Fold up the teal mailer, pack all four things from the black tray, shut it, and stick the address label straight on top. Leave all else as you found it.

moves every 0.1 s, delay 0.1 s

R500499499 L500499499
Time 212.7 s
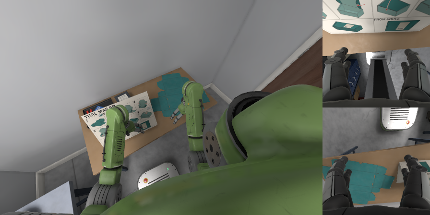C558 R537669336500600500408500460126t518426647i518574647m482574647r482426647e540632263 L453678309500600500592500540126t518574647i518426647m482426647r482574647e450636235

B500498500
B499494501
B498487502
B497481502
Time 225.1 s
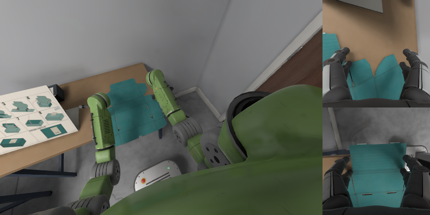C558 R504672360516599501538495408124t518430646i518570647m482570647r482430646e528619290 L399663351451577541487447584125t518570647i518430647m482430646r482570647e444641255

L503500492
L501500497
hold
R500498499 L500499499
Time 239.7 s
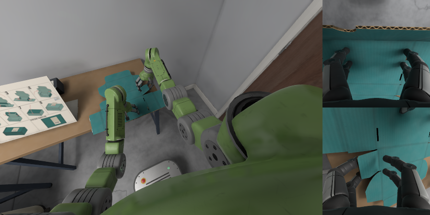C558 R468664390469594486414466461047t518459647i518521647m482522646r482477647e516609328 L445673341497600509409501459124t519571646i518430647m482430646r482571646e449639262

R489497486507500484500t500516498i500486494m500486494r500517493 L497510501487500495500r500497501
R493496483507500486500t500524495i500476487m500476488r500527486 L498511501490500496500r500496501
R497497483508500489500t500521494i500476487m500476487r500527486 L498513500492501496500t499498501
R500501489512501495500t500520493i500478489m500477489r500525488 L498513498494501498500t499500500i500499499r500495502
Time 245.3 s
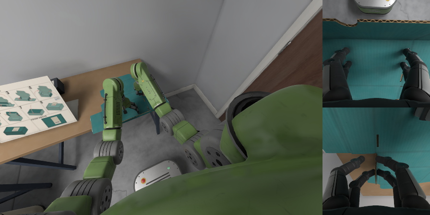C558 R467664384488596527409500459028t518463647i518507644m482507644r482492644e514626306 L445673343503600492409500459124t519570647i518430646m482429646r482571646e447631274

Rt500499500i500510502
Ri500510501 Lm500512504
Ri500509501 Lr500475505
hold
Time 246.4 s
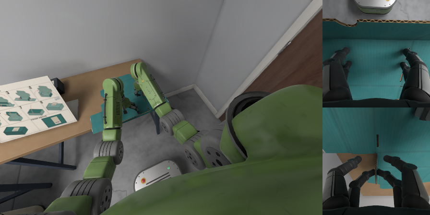C558 R467664384488596527409500459050t518459647i518525647m482507644r482492644e514626306 L445673343503600492409500459124t519570647i518430646m482429646r482571646e447631274

hold
L500514498496501498500
hold
Lm500516504r500472505
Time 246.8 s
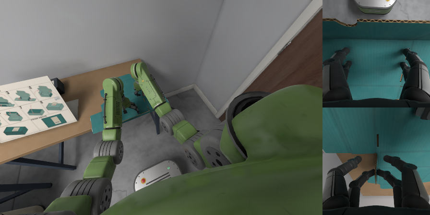C558 R467665385488596527409500459050t518459647i518525647m482506644r482493644e514626306 L444673343504600492409500459124t519570647i518430646m482429646r482571646e446631275

Ri500509500m500488494
hold
Ri500509500r500512494
Ri500505500 Lm500517504r500471505
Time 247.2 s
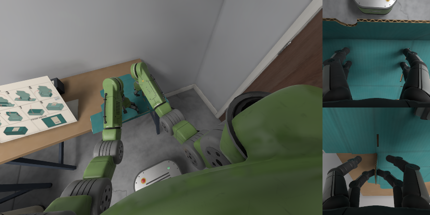C558 R467665385488596527409500459057t518459647i518532647m482506643r482492644e514626306 L445673343504600492409500459124t519570647i518430646m482429646r482571646e447631275

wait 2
Lm500518504
hold
Lr500470505
hold
Lm500519505
hold
Lr500469505
R500502500 Lm500520505
R502501496501499500500
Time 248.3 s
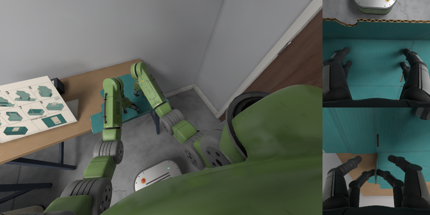C558 R467665385488596527409500459060t518459647i518535647m482506643r482492644e514626306 L445673343503600492409500459124t519570647i518430646m482429646r482571646e447631275

R504500492501499501500
R506499489501499501500 Lm500521505r500468505
R506500488502500501500
R506502487502500501500
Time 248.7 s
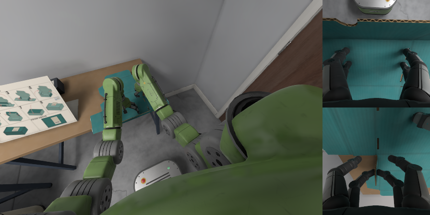C558 R468664382487595529409500459060t518459647i518535647m482506643r482492644e516628302 L445673343504600492409500459124t519570647i518430646m482429646r482571646e447631275

R506503486502500501500
R507505485502500501500 Lm500522506r500467505
R507507485502500501500
R506509485502500501500
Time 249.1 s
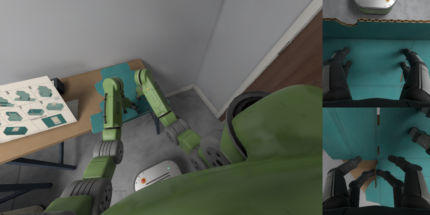C558 R471664376485593533409500458060t518459647i518535647m482506643r482492644e520632295 L445673343504600492409500459124t519570647i518430646m482429646r482571646e447631275

R506512486503500502500 Lm500523505
R506514487503500502500 Lm500523505r500466505
R505515488502500501500
R504516491501500501500
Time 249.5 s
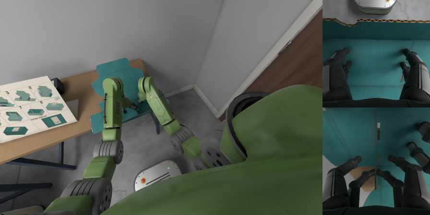C558 R474667370483591538409500458060t518459647i518535647m482506643r482492644e525637287 L445673343504600492409500459124t519570647i518430646m482429646r482571646e447631275

R503516494
R501515498500500500500 Lm500524505r500465505
R500515499i500501500
Ri500503501
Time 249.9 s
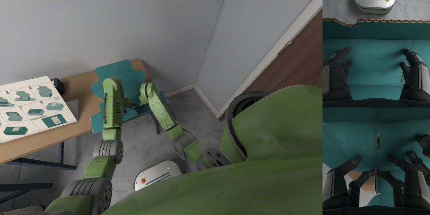C558 R474671368481589541409500458060t518459647i518535646m482506643r482492644e528639283 L445673343504600492409500459124t519570647i518430646m482429646r482571646e446631275

Ri500504501
Rt500501500i500505502 Lm500525505
Ri500504502 Lr500465505
R501515499496500497500t501502500 Lr500464505
R501515500490500495500
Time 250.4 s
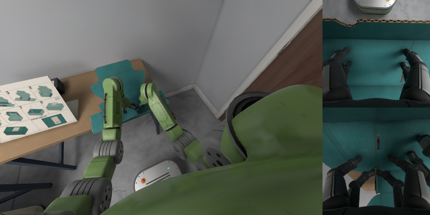C558 R474671368481589541409500459060t518459647i518535646m482506643r482492644e527639283 L444673344504600492409500459124t519570647i518430646m482429646r482571646e446631275

R501516500486499493500t501500500i500501501
R500516499484499492500t500499500i500502501 Lm500526504
R500516499484500491500t500498500
R500516500484500491500 Lr500463504
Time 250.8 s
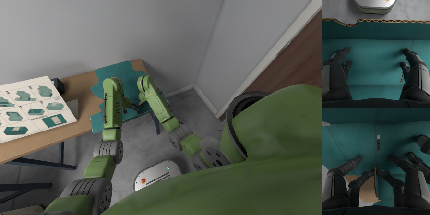C558 R474672368488597523409499458060t518459646i518535646m482505642r482492644e523635291 L444673344504600492409500459124t519570647i518430646m482429646r482571646e446631275

R501515500487500493500t500498501i500503502
R501514499493500496500i500502502 Lr500464504
Lm500524505r500466504
hold
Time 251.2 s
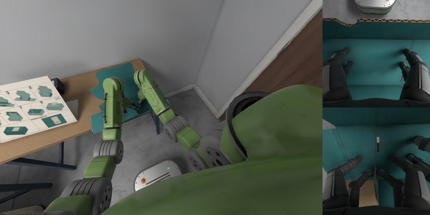C558 R475672368495599510409499459061t518458647i518536646m482505642r482492644e518629299 L445673344503600492409500459124t519570647i518430646m482431646r482568647e447631275

Lm500523505r500468504
R501514500495500497500 Lr500468505
R501515500488500493500
R501515499486500493500 Lr500469505
R501514499491500495500t500502499i500501500 Lm500522505r500470505
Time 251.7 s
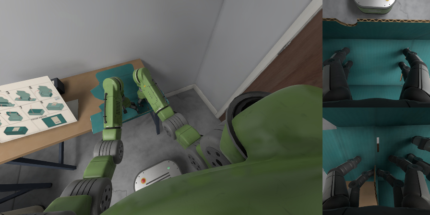C558 R474673368498600503409500459062t518458647i518536646m482505642r482492644e516626303 L444673344503600492409500459123t519569647i518430646m482431647r482567647e446631275

Rt501503499
Rt501505498 Lr500470505
Rt501505499i500501502 Lm500521505r500471505
Rt501504500i500500502 L498511498498500499500t500495499i500505500m500511501r500487501
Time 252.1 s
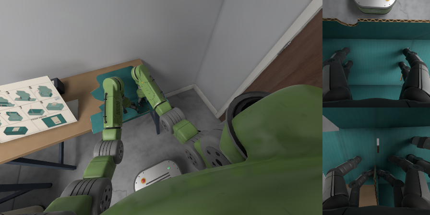C558 R475673368502600496409500459061t519459646i518536645m482505643r482492644e514623307 L445673344503600492409500459123t519569647i518430646m482432647r482568648e447631275

R501512498499499499500t500499501i500498502e500505498 L495502499501500500500t500490500i500511500m500511500r500489500e499499494
L492493500504500501500t500489500i500512500r500490499
R502512498t498493502i500500502 L489484501506502501500t500491500i500512500m500510499r500491499
Rt497491502i500501502 L481481497507508499500t500494500i500512500m500510499r500491499
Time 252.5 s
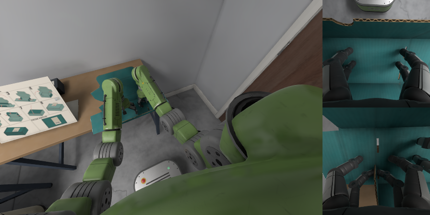C558 R475674367501600495409499459057t519462646i518535646m482505643r482492644e514625305 L443673343502600496409500459104t519560647i518440647m482441647r482558648e447632272

Rt496488502i500502502 L467484489506517495500t500495500i500505500m500509500r500496500
Rt497488501i500503502 L457489483506525493500t500495500i500505500m500505500r500496500
Ri500504502 L454491482506528493500t500499500i500503500m500503500r500497500
Rt501493500i500506502 L455494484507530494500t500495500i500516499m500515499r500484499
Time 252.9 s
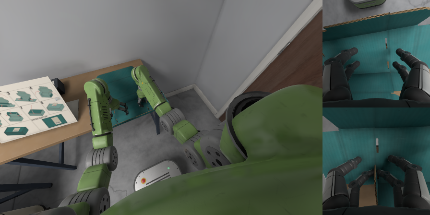C558 R475674367502600495409500459061t516457647i518534647m482505643r482492644e514624306 L430665339508600505402509482087t519553647i518449647m482451647r482551647e441632266

L457497487509533495500t500499500i500501500m500501500r500498500
L459500489511535495500t500496500i500503500m500503500r500496500
L460501492511535496500i500494500m500493500r500506500
L462503498512535497500i500496500
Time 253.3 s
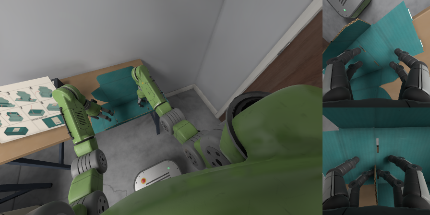C558 R475674367501600495409499458066t517453647i518535647m482505643r482492644e515624306 L411664333522597512407517532078t519550647i518456647m482457647r482544647e431629262

L468506508512535499500
L474509516513535501500
Ri500502500 L477510520514534502500
Ri500503500 L482508517511527502500
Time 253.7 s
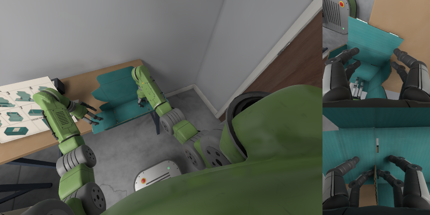C558 R475674367501600495409499458066t517453647i518535647m482505643r482492644e515624306 L397666336532594515437510577079t519548647i518452647m482452646r482547647e421624266

Ri500504500 L492503510506514502500
Ri500505501 L505501506
L519500509
Ri500504502 L526500509
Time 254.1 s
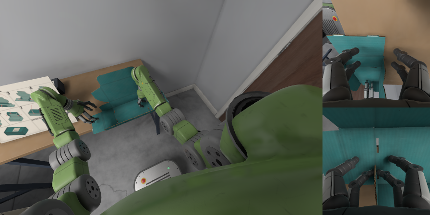C558 R475674367502600496409500458066t517453647i518535645m482505643r482492644e515624305 L393668340535592516459500591080t519548647i518452647m482452646r482547647e417621270

L525500501
L523501492
L521502484
L523501482499500501500
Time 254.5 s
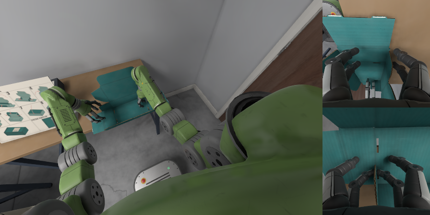C558 R475674367502600496409500458066t517453647i518535646m482505643r482492644e515624305 L402668341534593516458499591080t519548647i518452647m482452646r482547647e423625267

L527500486498500502500
L530500495498501503500
L531500504497501505500
L529500510497500506500
